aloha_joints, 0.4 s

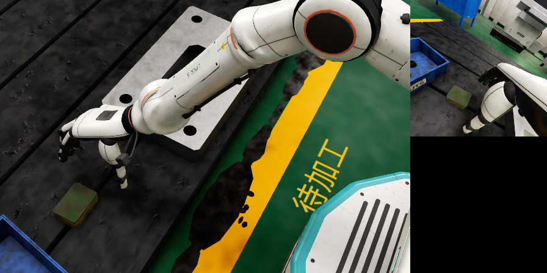R joints -1 71 79 142 13 -145, 786 66 197, 3 13 -99, 100 3 3, 130, tips 21 -9 177, 30 142 178, 6 142 178, -18 143 173, -40 142 148. Torso joints 118. Camera 357 544 1164, 21 -57 -79, -88 -47 10
[-0.014, 1.241, 1.379, 2.477, 0.226, -2.532, 0.96, 0.021, -0.009, 0.177, 0.030, 0.142, 0.178, 0.006, 0.142, 0.178, -0.018, 0.143, 0.173, -0.040, 0.142, 0.148, 0.118]

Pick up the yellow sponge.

[-0.046, 1.383, 1.237, 2.494, 0.274, -2.522, 0.95, 0.021, -0.009, 0.177, 0.030, 0.142, 0.178, 0.006, 0.142, 0.178, -0.018, 0.143, 0.173, -0.040, 0.143, 0.149, 0.118]
